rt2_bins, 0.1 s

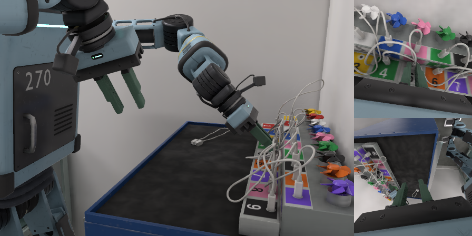R 362 -196 197, 22 45 -87, -96 -5 -27, 30. L 617 66 55, 72 -4 -70, -6 -100 0, 11. Base. Camera 575 -730 310, -22 94 -24, 97 23 0

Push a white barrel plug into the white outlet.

0 128 128 128 128 128 128 186 128 128 130 128 128 128 255 128 128 128
